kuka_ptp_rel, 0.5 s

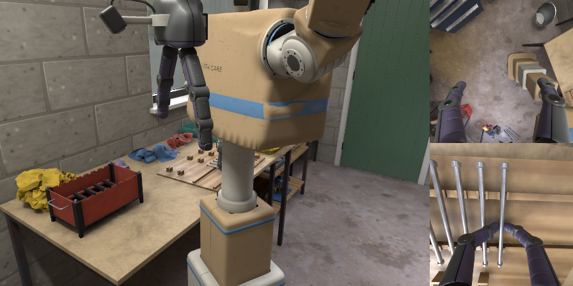R joints -29 51 -117 52 49 -12 70, -236 -511 29, 0 0 -100, 85 53 0, 5, tips 0 -11 146, 0 11 147. L joints 157 42 -135 110 -83 44 -129, 320 360 560, 0 0 -100, 0 -100 0, 126, tips 0 75 146, 0 -74 147. Torso joints 725. Base. Camera 462 731 672, -44 -83 -34, -89 46 1

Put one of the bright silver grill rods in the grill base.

R: PTP_REL {A1 1.88, A2 6.14, A3 -2.13, A4 11.36, A5 2.65, A6 -2.42, A7 -7.12}
R: GRIP(0.4)
R: SET_thumb({thumb_x 0.0, thumb_y 5.8, thumb_z -2.9})
R: SET_index({index_x 0.0, index_y -7.6, index_z -3.8})
